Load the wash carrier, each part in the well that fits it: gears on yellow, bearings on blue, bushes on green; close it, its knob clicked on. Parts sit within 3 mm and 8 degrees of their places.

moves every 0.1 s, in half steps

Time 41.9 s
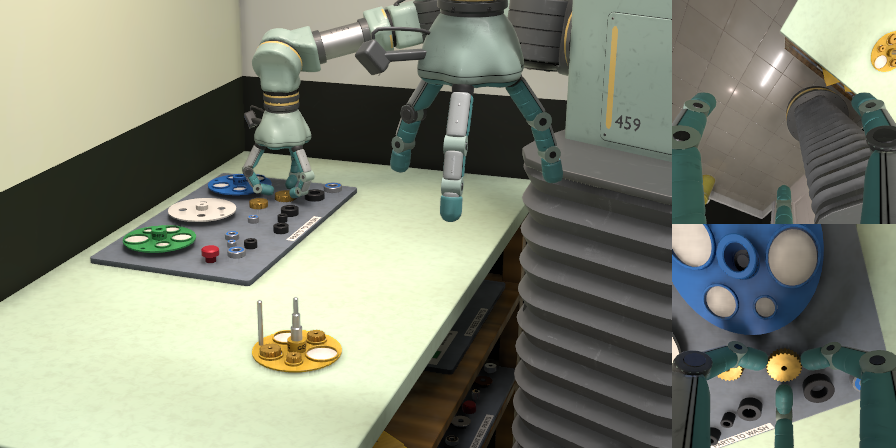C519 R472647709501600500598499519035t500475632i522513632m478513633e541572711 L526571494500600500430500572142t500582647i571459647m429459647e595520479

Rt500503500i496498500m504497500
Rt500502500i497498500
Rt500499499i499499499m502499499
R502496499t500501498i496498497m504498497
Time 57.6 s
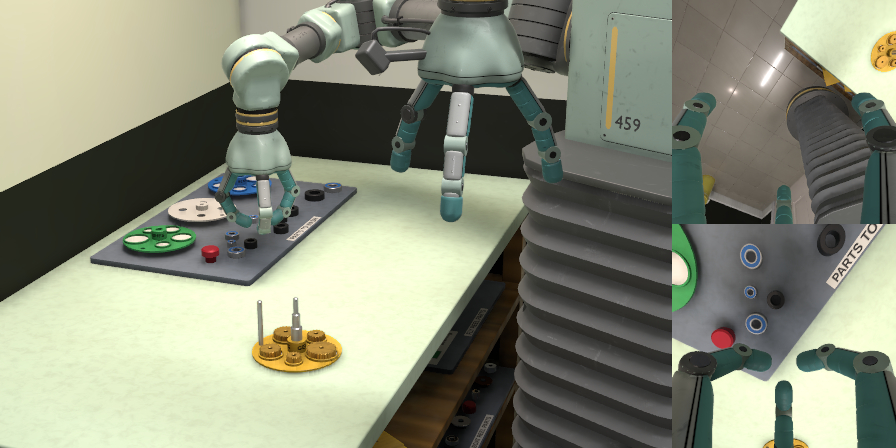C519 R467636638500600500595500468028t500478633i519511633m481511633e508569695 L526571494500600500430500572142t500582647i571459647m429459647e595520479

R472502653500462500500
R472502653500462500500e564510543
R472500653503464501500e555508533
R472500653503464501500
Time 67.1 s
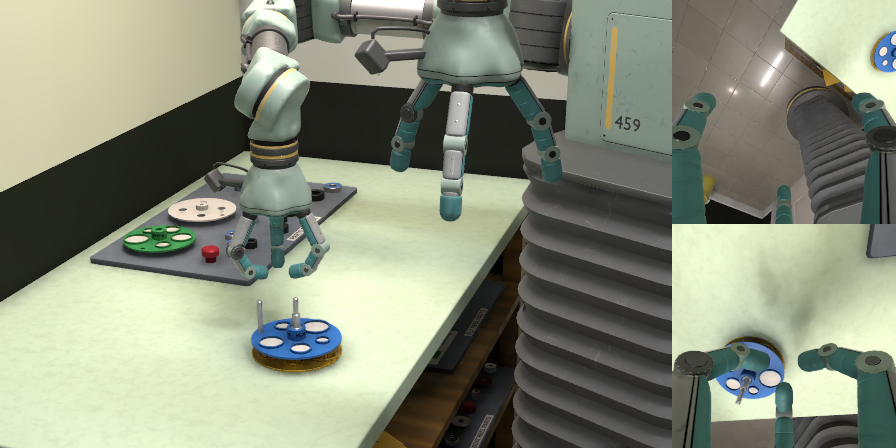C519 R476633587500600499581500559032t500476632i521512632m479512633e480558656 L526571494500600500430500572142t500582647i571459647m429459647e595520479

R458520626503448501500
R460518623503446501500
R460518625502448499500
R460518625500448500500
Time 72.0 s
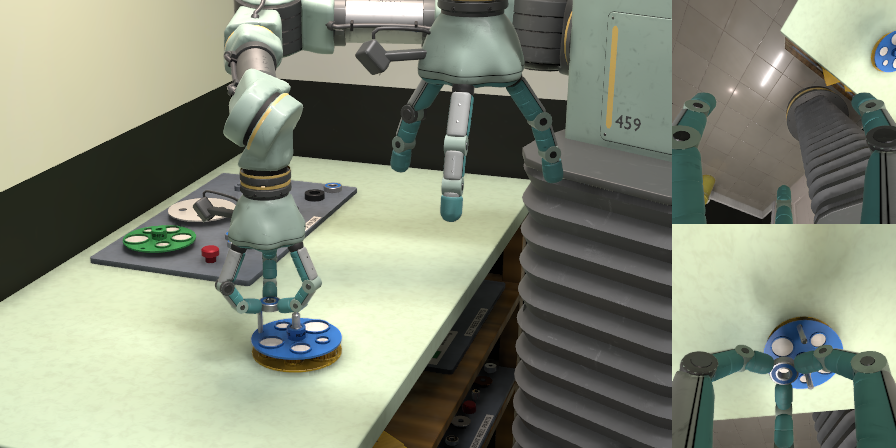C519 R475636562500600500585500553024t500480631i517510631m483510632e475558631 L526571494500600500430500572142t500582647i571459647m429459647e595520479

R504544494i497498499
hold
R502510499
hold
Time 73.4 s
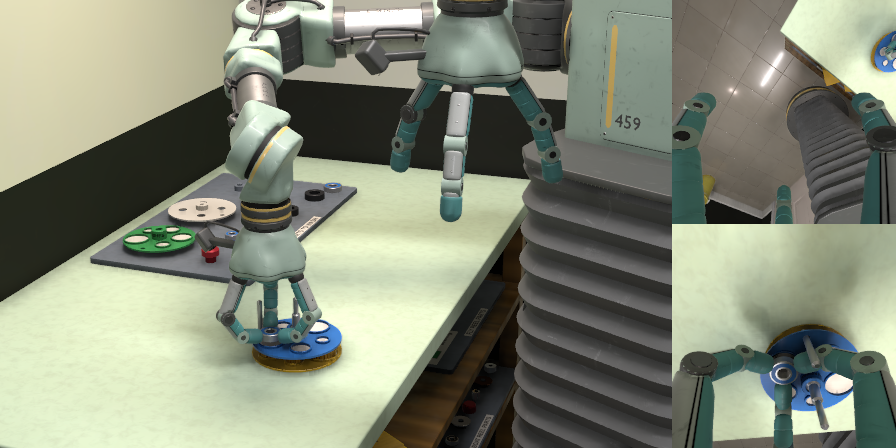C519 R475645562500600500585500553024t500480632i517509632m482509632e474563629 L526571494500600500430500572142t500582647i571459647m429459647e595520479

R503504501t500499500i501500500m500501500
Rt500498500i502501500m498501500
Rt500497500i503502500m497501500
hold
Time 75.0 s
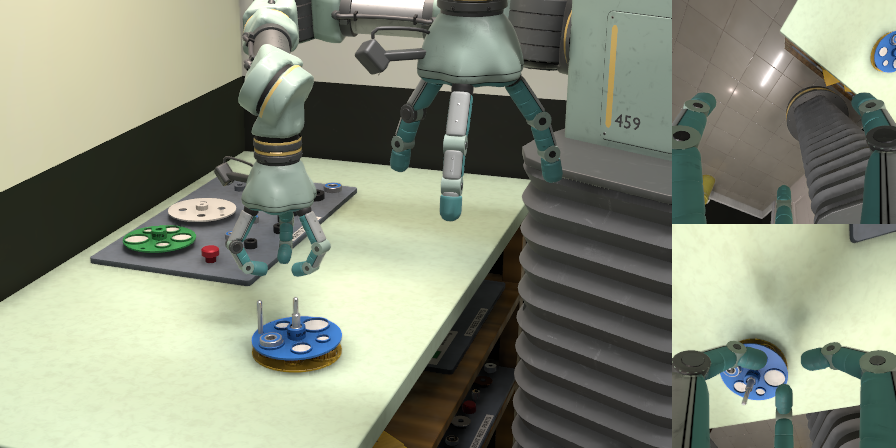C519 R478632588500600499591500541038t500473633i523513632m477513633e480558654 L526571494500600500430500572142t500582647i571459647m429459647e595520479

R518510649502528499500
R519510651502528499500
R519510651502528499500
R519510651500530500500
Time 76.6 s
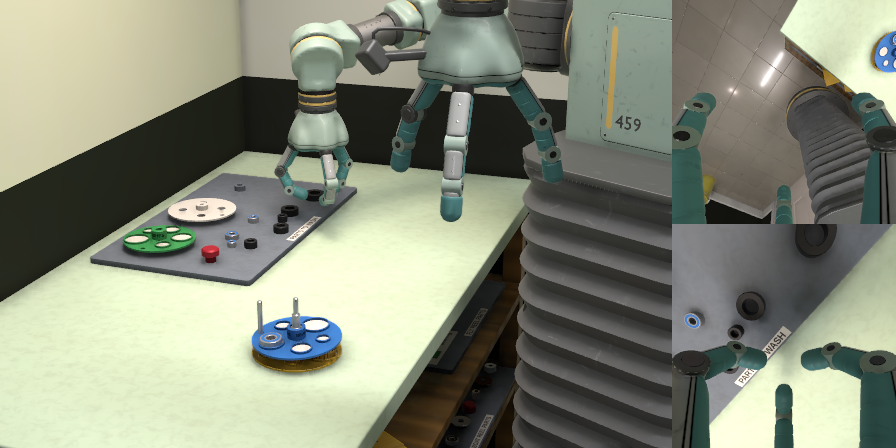C519 R488640679500600500598500480038t500473633i523513632m477513633e548568713 L526571494500600500430500572142t500582647i571459647m429459647e594520479

R519510651501528502500e570504511
R516510650501526502500e556502507
R517510647500526500500e542504504
R517508634502522499500
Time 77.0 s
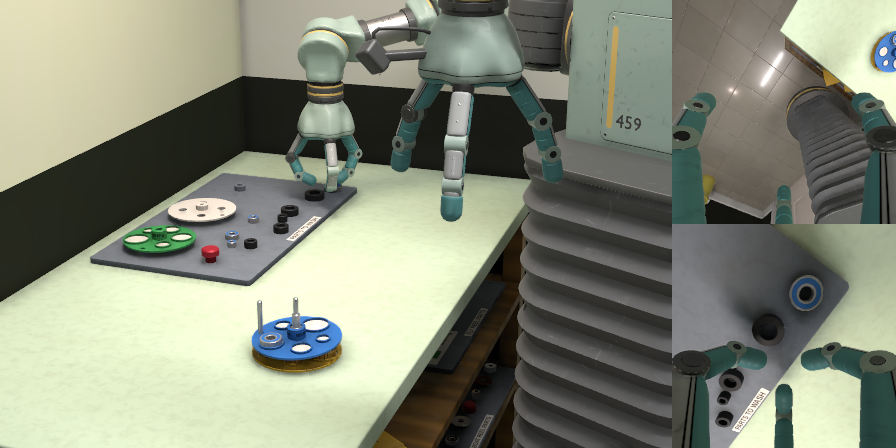C519 R491642705500600499593500464038t500473633i523513632m477513633e559568715 L526571494500600500430500572142t500582647i571459647m429459647e594520479

R515506618502520499500
R511504588503514501500
R510502562501510502500
R507500536
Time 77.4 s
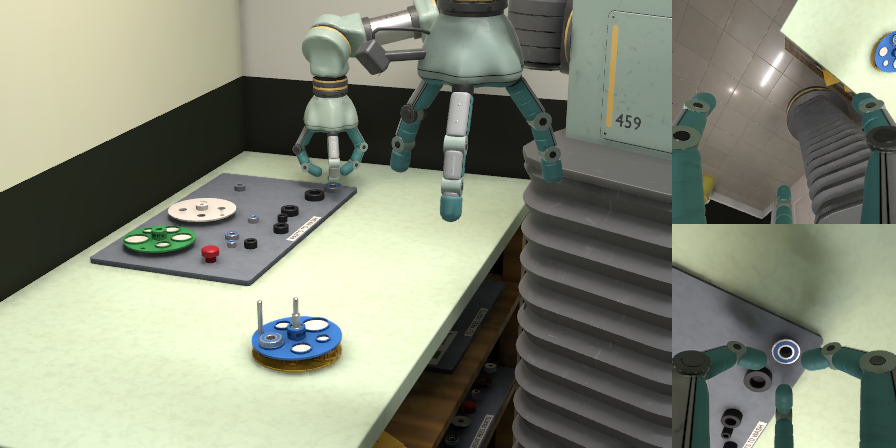C519 R493643719500600500590500457038t500473633i523513632m477513633e561568715 L526571494500600500430500572142t500582647i571459647m429459647e594520479

hold
hold
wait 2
R502506499
R502514499
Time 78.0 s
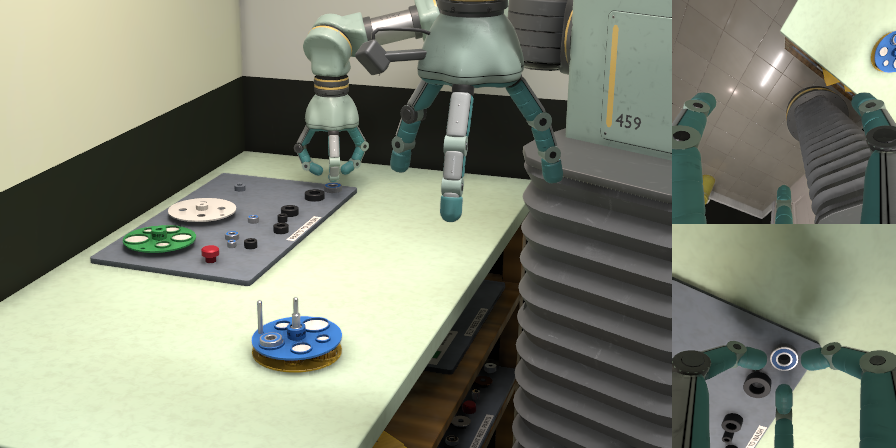C519 R493643720500600500590500456038t500473633i523513632m477513633e562568715 L526571494500600500430500572142t500582647i571459647m429459647e594520479

R501522497
R504528499
R504526499
R504522499t500506500i497498500m504498500
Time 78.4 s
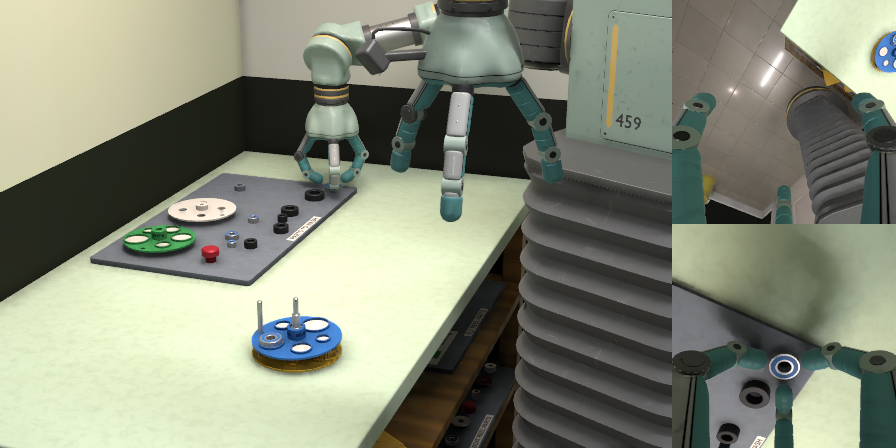C519 R493647720500600500590500456038t500473633i523513632m477513633e561571715 L526571494500600500430500572142t500582647i571459647m429459647e594520479

R502516499i496498500e493516498
R502510499t500506500i496498500m504498500e493516498
Ri496498500m504497500
Rt500499499i498499499m502498499
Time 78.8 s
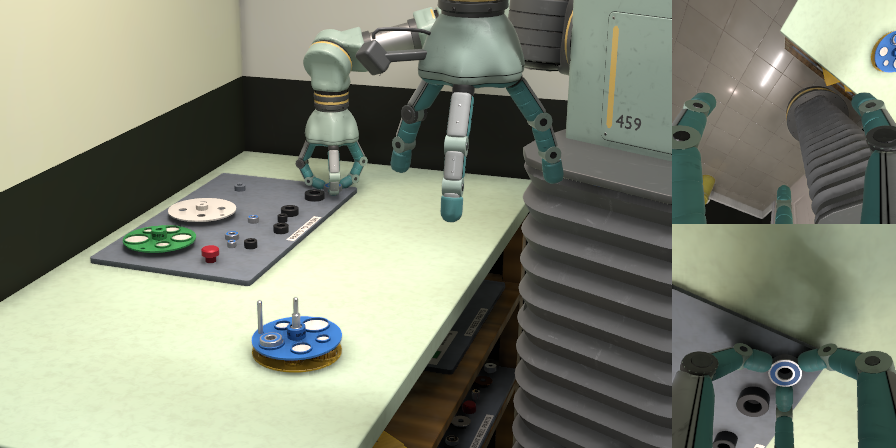C519 R493650720500600500590500457030t500479633i520512632m480512633e561572714 L526572494500600500430500572142t500582647i571459647m429459647e594520479

Rt500501498i496497497m505497497
R503500501
R502490499i496498498m504498498
R504476492
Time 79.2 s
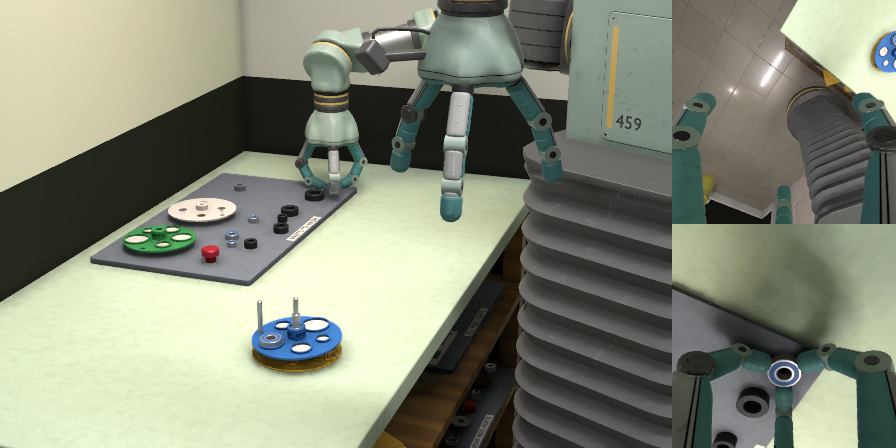C519 R493650720500600500590500457029t500478632i520511631m481511632e561573714 L526571494500600500430500572142t500582647i571459647m429459647e594520479

R503462467
R504454435
R502460399e492486501
R500472372e485498499
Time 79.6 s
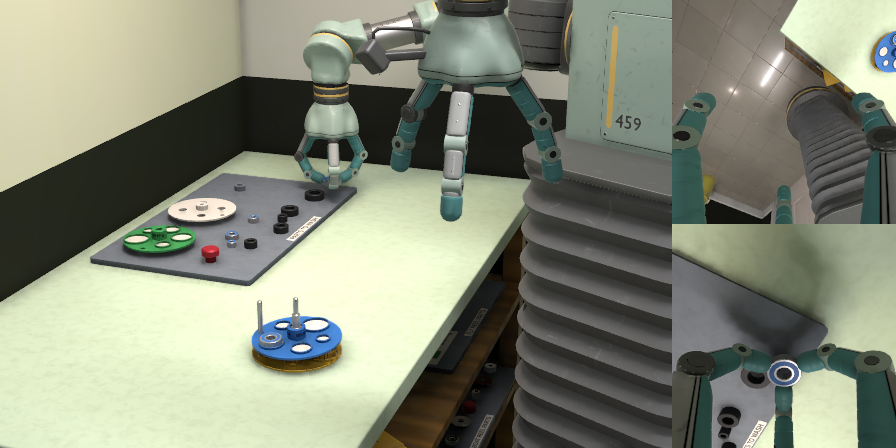C519 R493644712500600500590500456029t500478632i520511632m481511632e562569715 L526571494500600500430500572142t500582647i571459647m429459647e594520479

R499482358e473510497
R499488351e457514494
R501492351e446514492
R501492351e434520488
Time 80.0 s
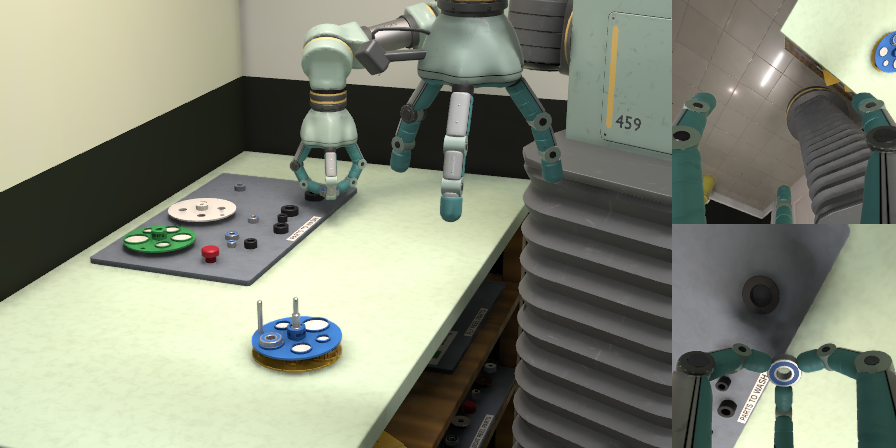C519 R492642693500600500590500457029t500478632i520511632m481511632e557571714 L526571494500600500430500572142t500582647i571459647m429459647e594520479

R503492350
R503492350
R501492351500498500500
R501492351e384514463
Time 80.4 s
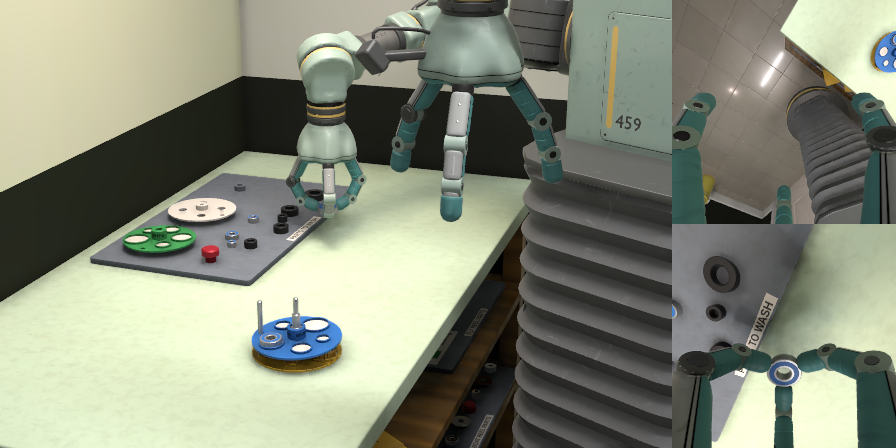C519 R491642666500600500590500457029t500478632i520511632m481511632e544573712 L526571494500600500430500572142t500582647i571459647m429459647e594520479

R501492351e374512452
R500492349
R501492351
R501490351e345452412
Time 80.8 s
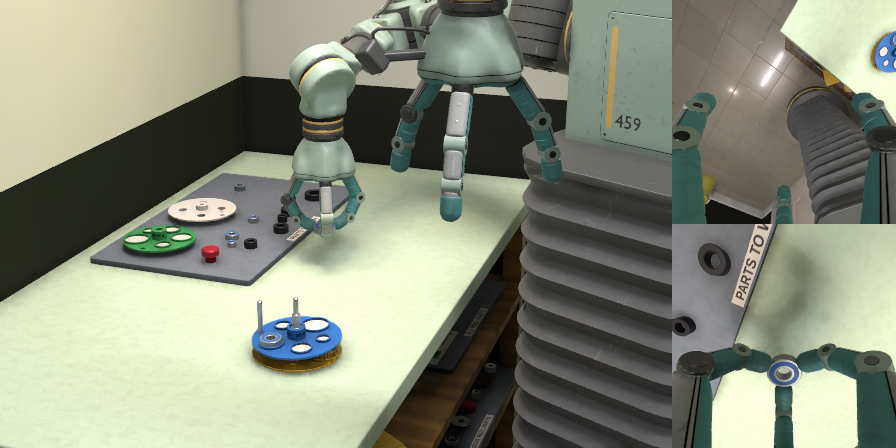C519 R490641643500600501590501457029t500478632i520511632m481511632e524574704 L526571494500600500430500572142t500582647i571459647m429459647e594520479

R501492351e345440395
R503492350
R503494350
R503492350
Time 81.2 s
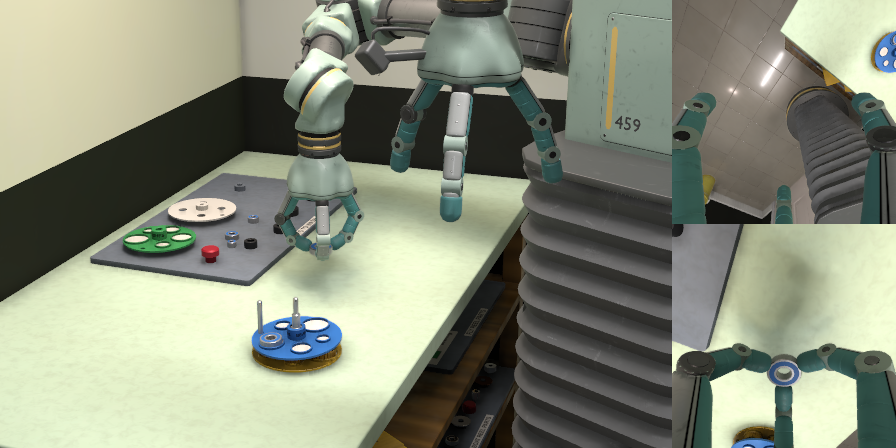C519 R489640619500600501591501458029t500478632i520511632m481511632e499565687 L526571494500600500430500572142t500582647i571459647m429459647e595520479

R503494350e390462344 Le498502501
R503492350497498499500
R502494348
R504494352
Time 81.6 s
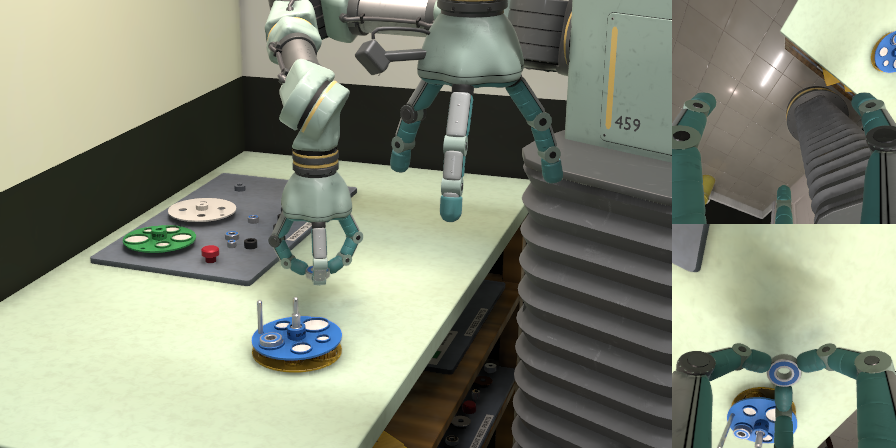C519 R489640596500600501591500458029t500478632i520511632m481511632e483559662 L526571494500600500430500572142t500582647i571459647m429459647e595520479

R504496364
R504498383
R503502414
R503508444
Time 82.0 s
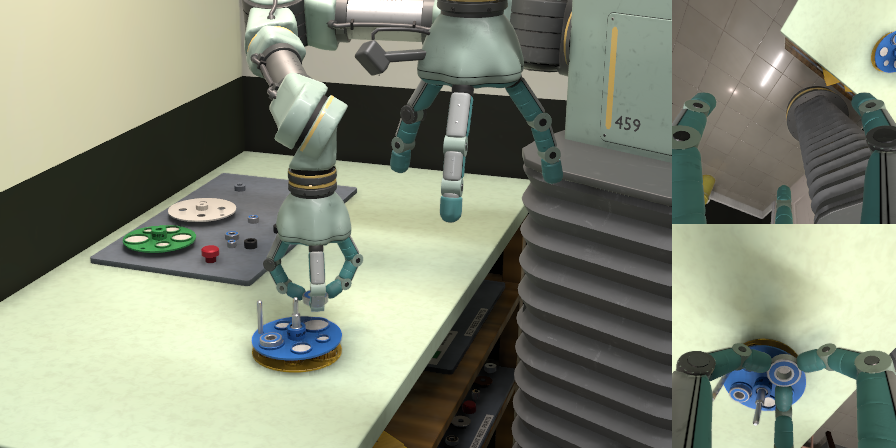C519 R488640576500600500591500458029t500478632i520511632m481511632e476559642 L526572493500600500430500572142t500582647i571459647m429459647e595520479

R502506470
hold
hold
hold
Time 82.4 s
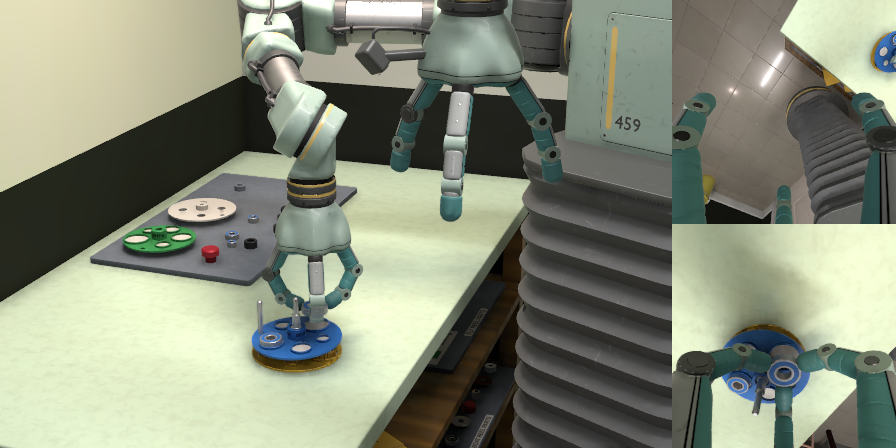C519 R488641573500600500591500458029t500478632i520511632m481511632e475560638 L526571494500600500430500572142t500582647i571459647m429459647e595520479

hold
R503502501
R503508501
R503512501
R503514501
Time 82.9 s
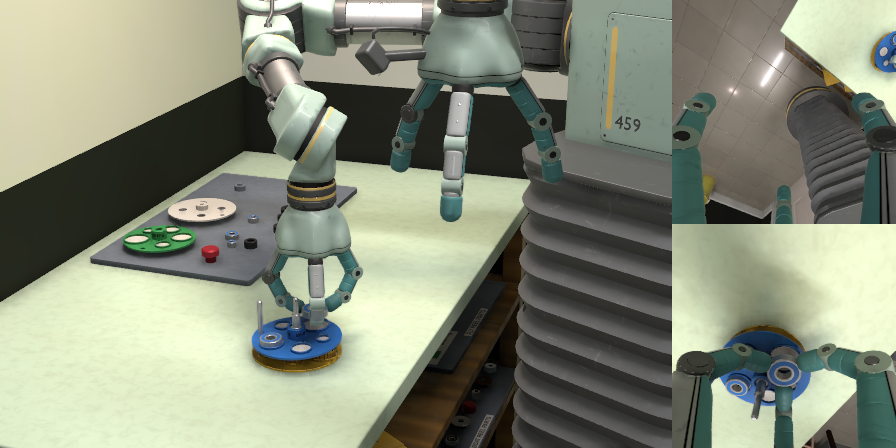C519 R488642573500600500591500458029t500478632i520511632m481511632e475560638 L526571494500600500430500572142t500582647i571459647m429459647e595520479

R503512501
R504510501t500501500i497498499m503498499
R504508501i499499500m501499500
Rt500499500i501500500m499500500
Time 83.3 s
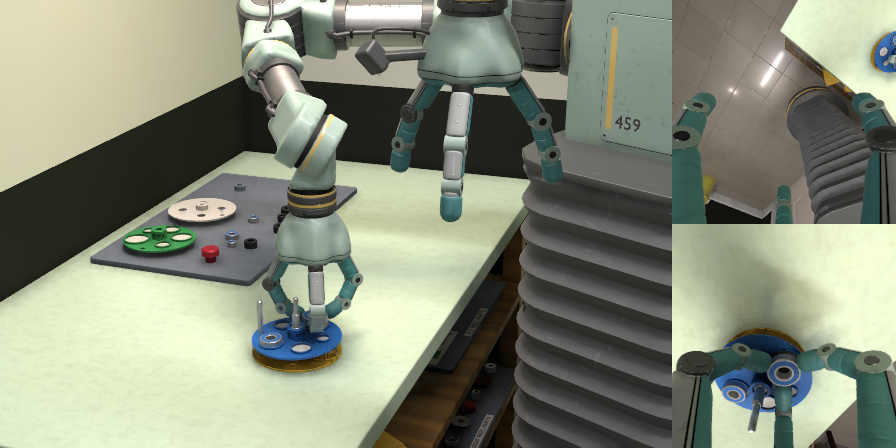C519 R488645573500600500591500458029t500478632i520511632m480511632e475562638 L526571494500600500430500572142t500582647i571459647m429459647e595520479

Rt500498500i502501500m498501500
Rt500497499i503502499m497502499
hold
R503496501t500498500i501501500m498502500
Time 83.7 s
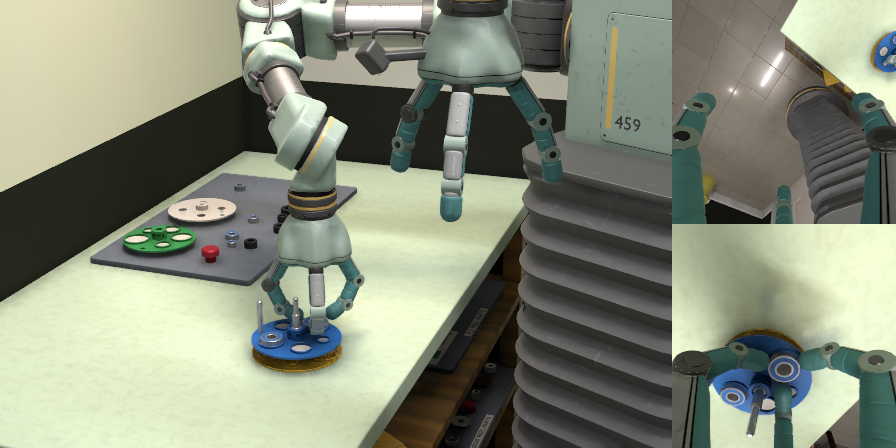C519 R488645573500600500591500458035t500475632i523512631m478512632e475562638 L526571494500600500430500572142t500582647i571459647m429459647e595520479

R503486501e500488494 Le492502503
R499470504t500499501i500501501
R494446519t500499501
R485430540i501501501
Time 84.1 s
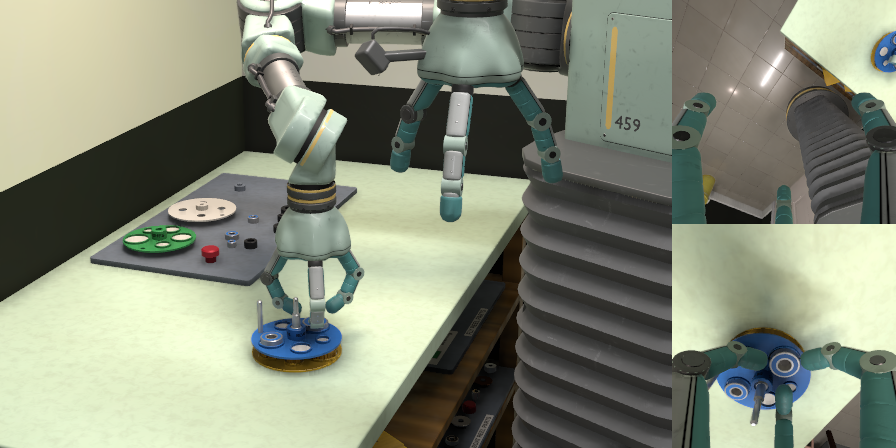C519 R488642574500600500591500458037t500473632i523513632m477513632e476559639 L526571494500600500430500572142t500582647i571459647m429459647e595520479

R471432572500498500500
R458448602500494500500t500505500i497498500m503498501
R450472625500490500500i496497500m504498501
R445492635500488500500t500505500i496497500
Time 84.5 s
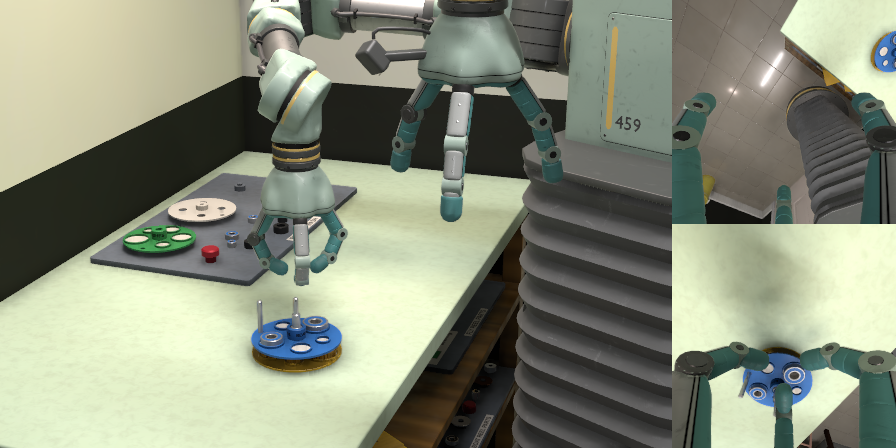C519 R482633587500600499592500460033t500477633i521512633m479512633e480556656 L526571494500600500430500572142t500582647i571459647m429459647e595520479

R442506638503488501500t500503500i496498500m505497500
R442514638503486501500t500503500i496498500m505497500
R442518638503484501500t500503500i496498500
R444520638500484500500t500499500i499500500m501499500
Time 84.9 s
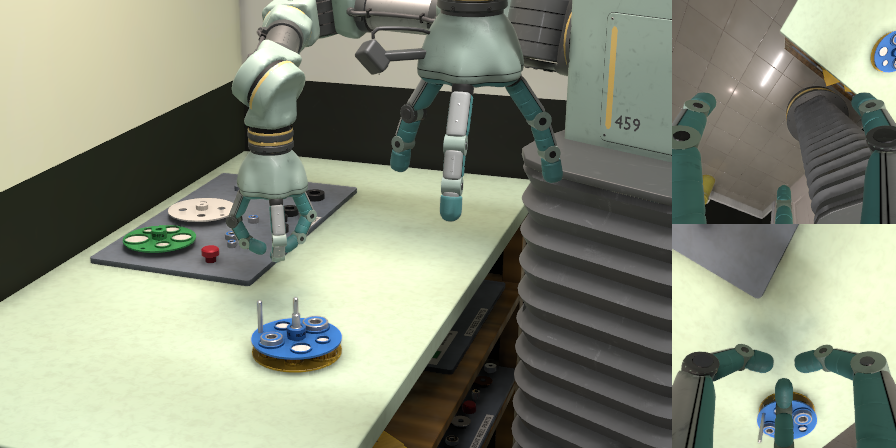C519 R473635609500600500594500467023t500480633i517510633m484509633e490560675 L526571494500600500430500572142t500582647i571459647m429459647e595520479

R442520640500484500500t500501499i496498498m504498498
R442520640501484502500t500502500i499499500m501500500
R442520640501484502500t500502499i498498499m503499498e563530562
R443520636501484502500t500503498i496497498m504498497
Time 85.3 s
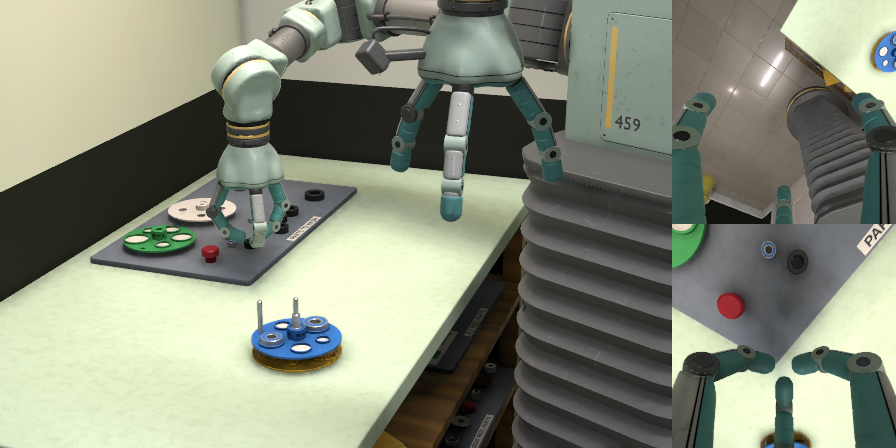C519 R464639630500600500597500475019t500482632i515508632m486508632e502565689 L526571494500600500430500572142t500582647i571459647m429459647e595520479

R449516623501486502500t500501500i500500501m499500500
R457514609t500500501i501501501
R469510584503492501500
R479506559
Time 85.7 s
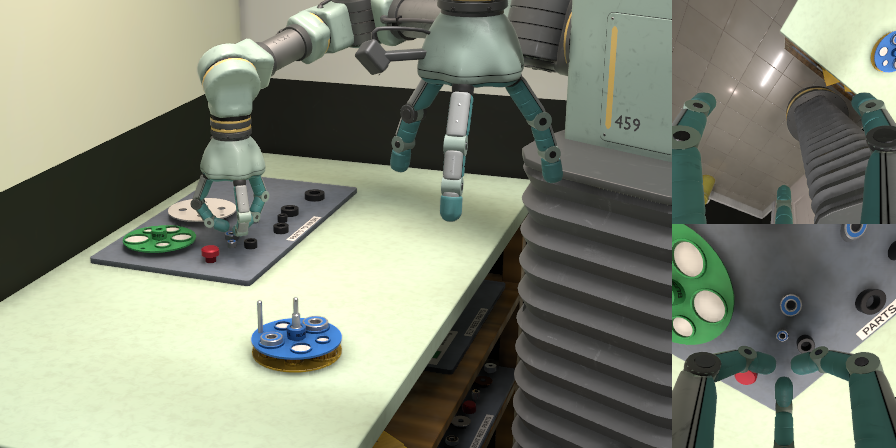C519 R457641647500600499598500481017t500483632i514508632m486508632e508568695 L526571494500600500430500572142t500582647i571459647m429459647e595520479

R488502532
R495498515500498500500
hold
hold
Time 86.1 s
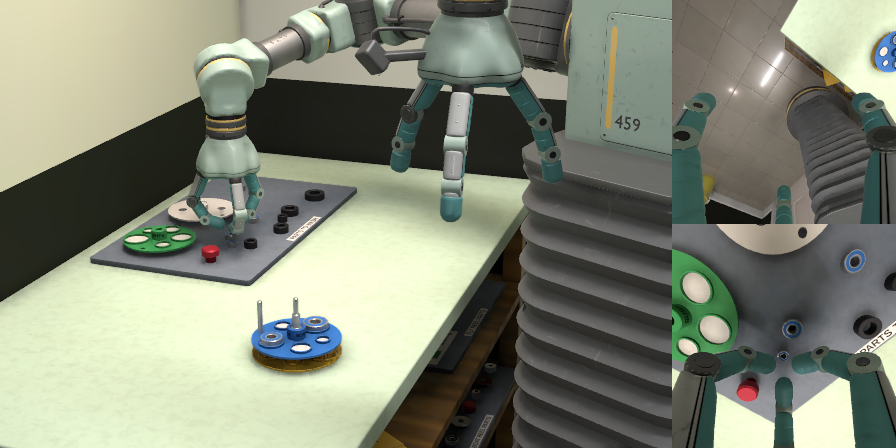C519 R455642653500600500599500483019t500482633i515509632m485508632e509568695 L526571494500600500430500572142t500582647i571459647m429459647e595520479

hold
hold
R503504501
R502512499
R502520499
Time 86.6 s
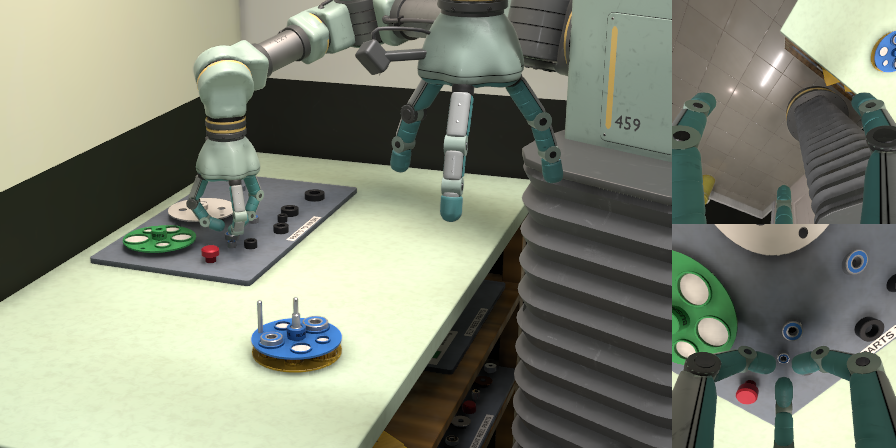C519 R454644653500600500599500483019t500482633i515509632m485508632e509568695 L526571494500600500430500572142t500582647i571459647m429459647e595520479

R502522499
R502522499
R502518499t500504500i497498500m503498500
R503512501t500505500i496498500
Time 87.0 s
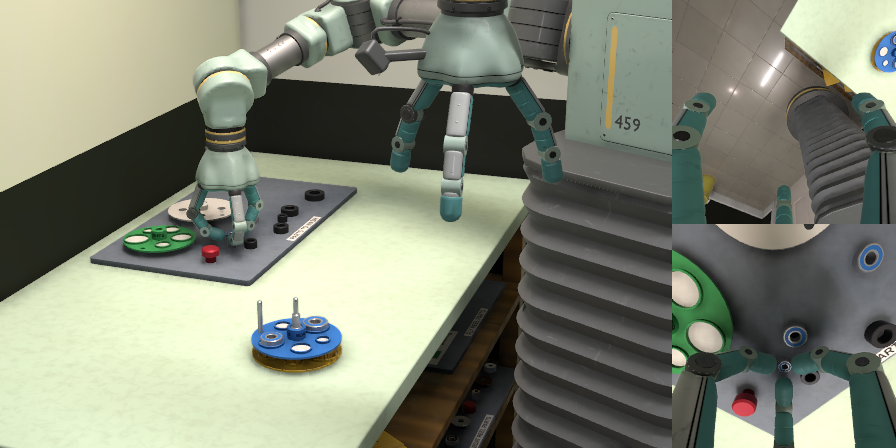C519 R454647652500600500599500483016t500484633i514508633m486508632e508568694 L526571494500600500430500572142t500582647i571459647m429459647e595520479

R504506501t500505500i496498500m504498500
Rt500505500i496498500m504498500
Rt500499500i499500500m501500500
Rt500502498i497498498m503498498
Rt500502498i495497497m504497497
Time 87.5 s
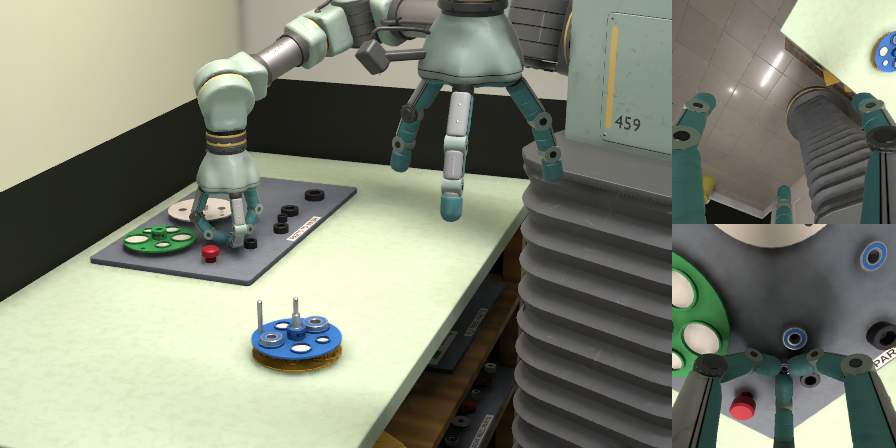C519 R454648653500600500599500483009t500488632i511506632m489506632e508568694 L526571494500600500430500572142t500582647i571459647m429459647e595520479

R503488497t500504498i495497497m505497497
R507478489i494497496
R517470464500496500500t500505497i494496496m506497496
R530466436500492500500i493496495m507496495
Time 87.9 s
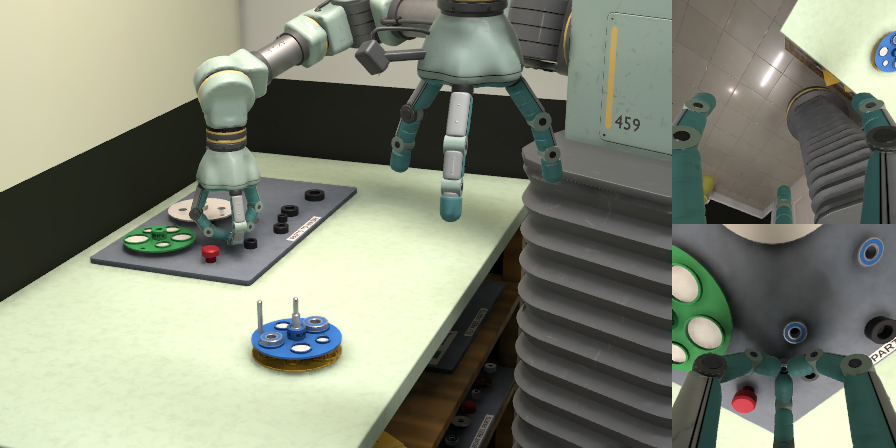C519 R455646651500600500599500483009t500488633i510506632m489506632e508568694 L526571494500600500430500572142t500582647i571459647m429459647e595520479

R542466406501488502500
R552468385500486500500
R558472373500482500500
R559472370500482500500
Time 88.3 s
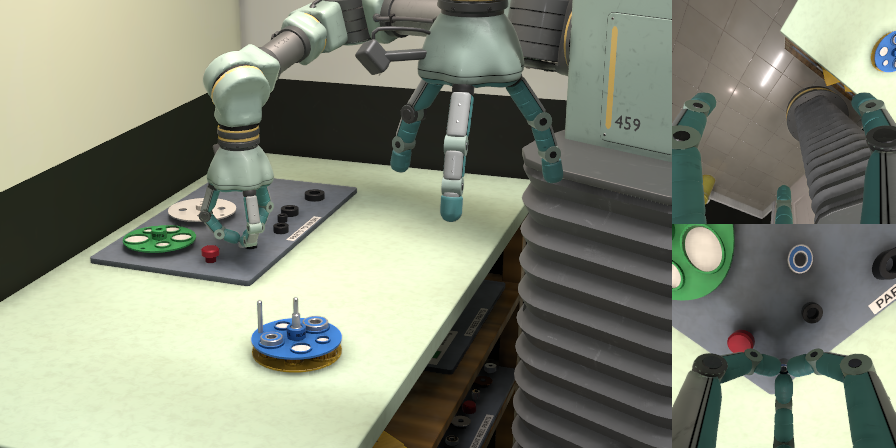C519 R461642635500600500600500490009t500488633i510506632m489506632e503565690 L526571494500600500430500572142t500582647i571459647m429459647e595520479

R560474367500480500500
R561474369500480500500e431470416 Le492502503
R560474367500478500500
R560472367500478500500
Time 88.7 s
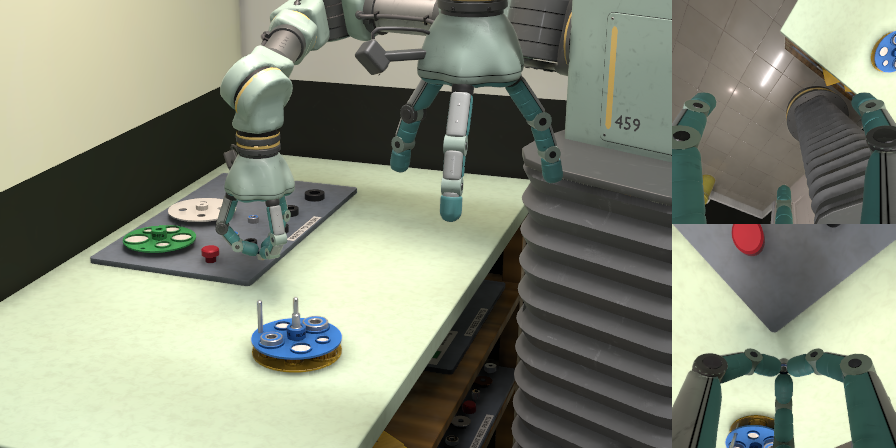C519 R470638614500600500600500501009t500488633i510506632m489506632e492561678 L526571494500600500430500572142t500582647i571459647m429459647e595520479

R561472369499480498500
R561472369499480498500
R561474369497480499500
R560474367498480501500e451468365
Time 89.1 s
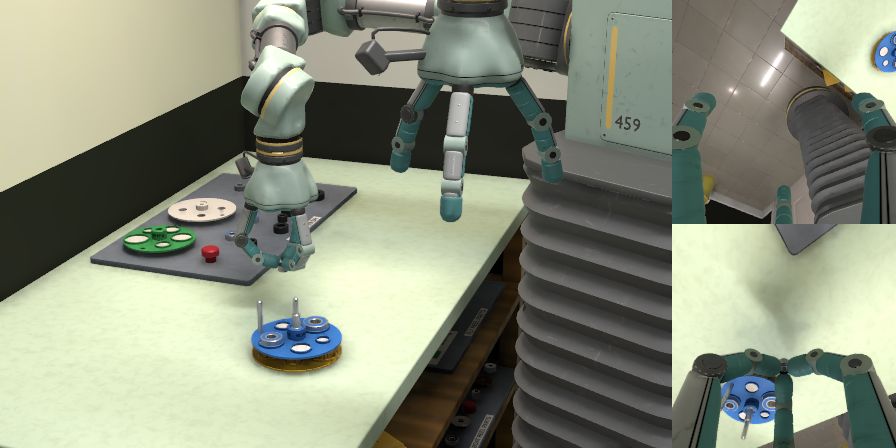C519 R478634593500600501599500512009t500488632i510506632m489506632e482556661 L526571494500600500430500572142t500582647i571459647m429459647e595520479

R560474367498480501500
R559476370500482500500
R555484382500484500500
R549500399499486498500
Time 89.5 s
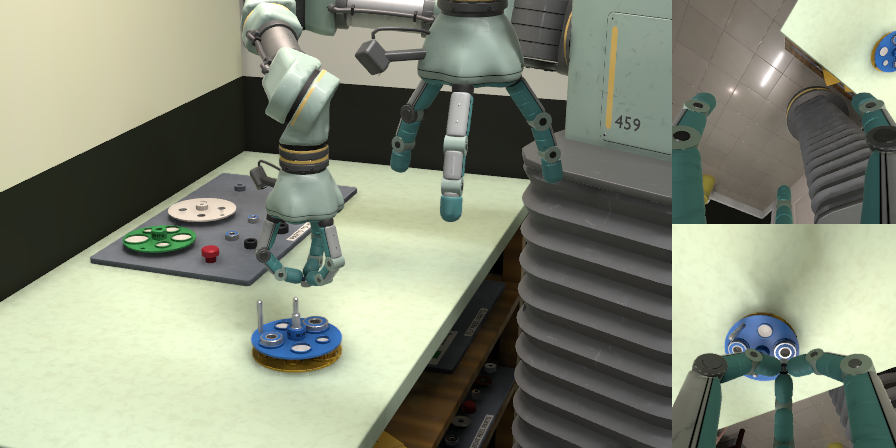C519 R487631573500600501597500522009t500488633i510506632m489506632e476552639 L526571494500600500430500572142t500582647i571459647m429459647e595520479

R534524430
R522546460
R511550483
R504542494
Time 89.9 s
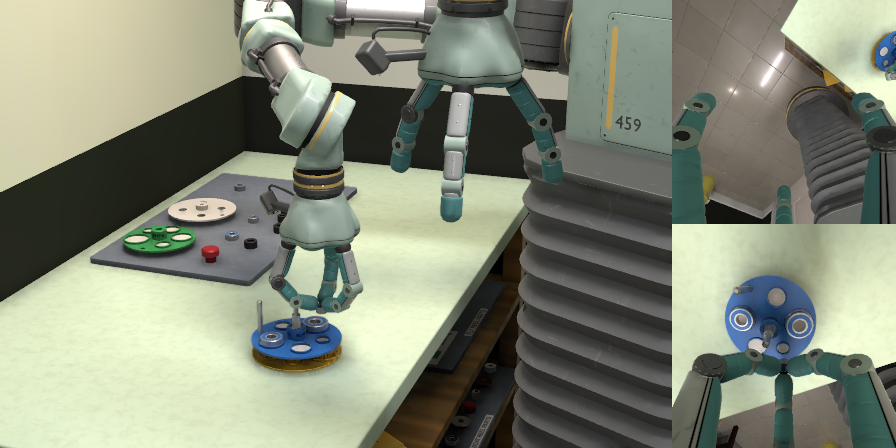C519 R491636564501600500596499526009t500488633i510506632m489506632e475555629 L526571494500600500430500572142t500582647i571459647m429459647e595520479

R502526499
hold
hold
hold
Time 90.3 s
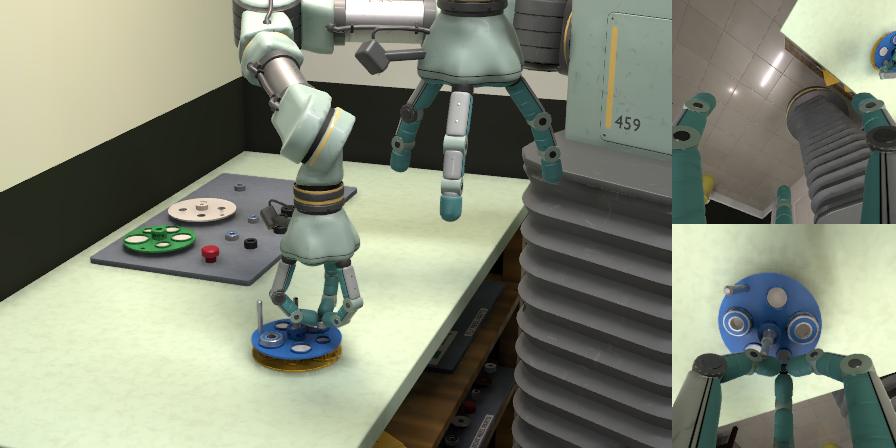C519 R491640563501600500596499526009t500488633i510506632m489506632e474557628 L526571494500600500430500572142t500582647i571459647m429459647e595520479

hold
R503504501
R504510501
R504516501
R504518501
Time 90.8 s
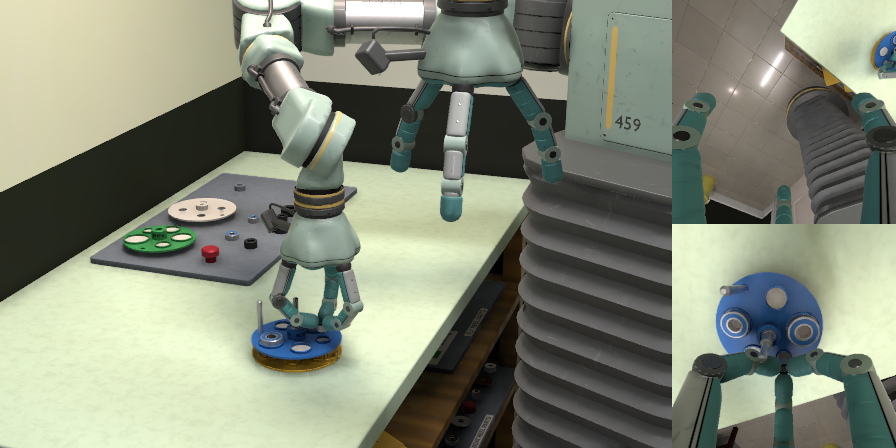C519 R491642564501600500597500526009t500488633i510506632m489506632e474558628 L526571494500600500430500572142t500582647i571459647m429459647e595520479

R504516501
R504512501t500504497i495497496m506498496
R502508499t500501499i498499499m502499499
R502504499t500499500i501500500m499500500
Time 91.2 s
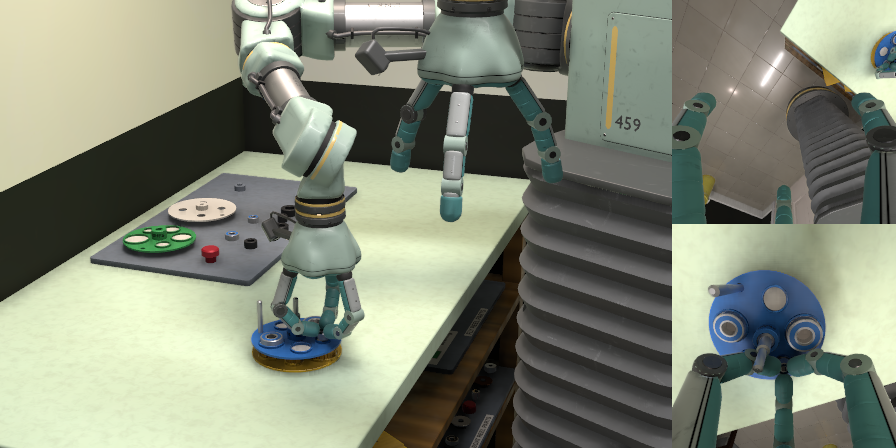C519 R491644564501600500596499526009t500488632i510506633m489506632e474560627 L526571494500600500430500572142t500582647i571459647m429459647e595520479

R502502499501500502500t500497500i502501500m498501500
R503498501t500497500i503502500m497502500
R503486501e500488494 Le496504501
R503468501
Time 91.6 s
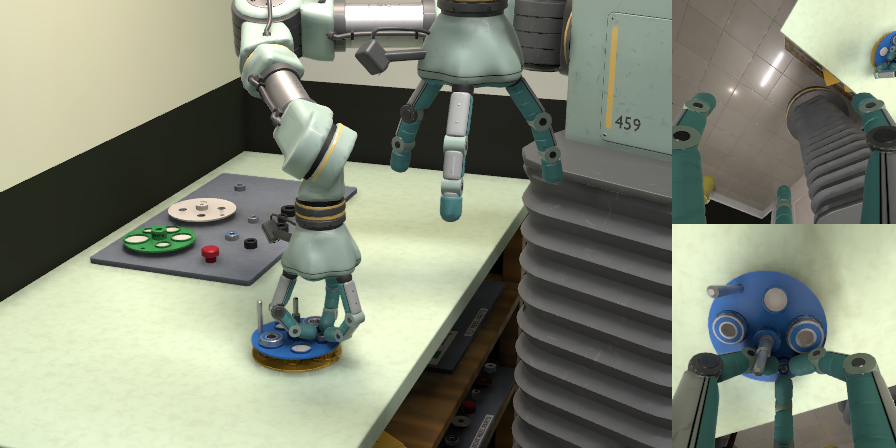C519 R491645564500600500596500526014t500485632i513508633m487507632e474560627 L526571494500600500430500572142t500582647i571459647m429459647e595520479

R501438504t500499500
R500414511
R488406538
R476414568500502500500t500496500i504502500m497502500
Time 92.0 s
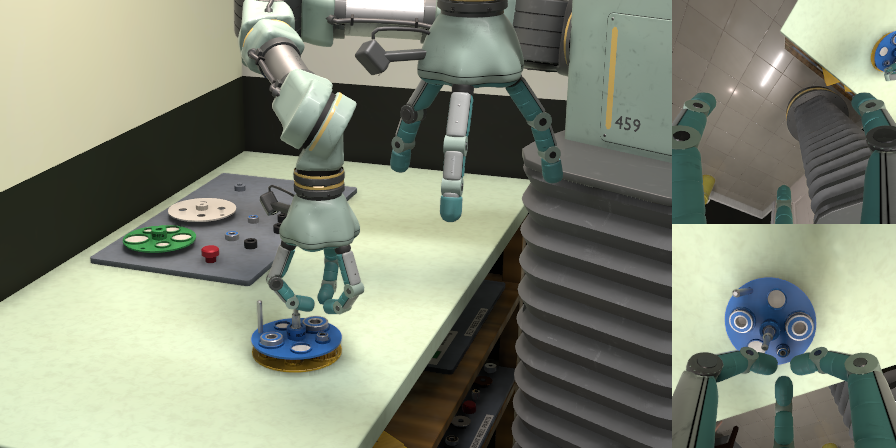C519 R490634565500600500596500526016t500484632i513508633m486508632e475553630 L526571494500600500430500572142t500582647i571459647m429459647e595520479

R463442603500510500500t500494500i505503500m495503500
R454470625500518500500
R450496637500524500500
R447512641500526500500
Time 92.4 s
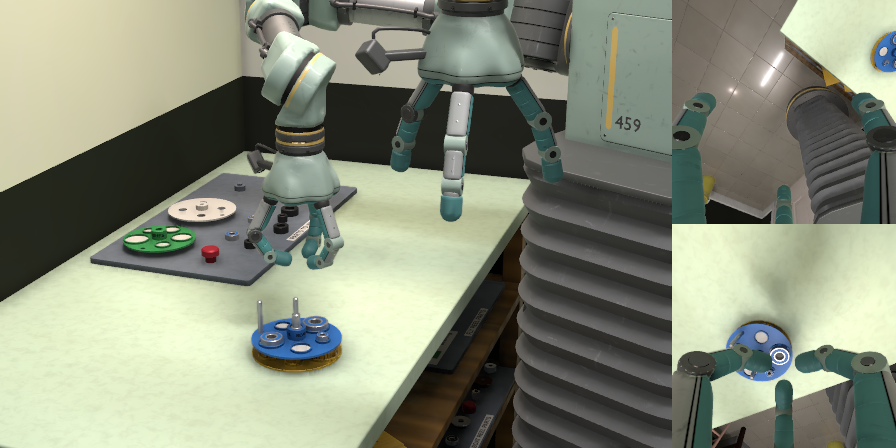C519 R485627580500600500598500521026t500479632i518511633m482510632e479552651 L526571494500600500430500572142t500582647i571459647m429459647e595520479

R447520641500528500500i501500500
R449524642502530499500
R448526642502532499500
R448526642502532499500
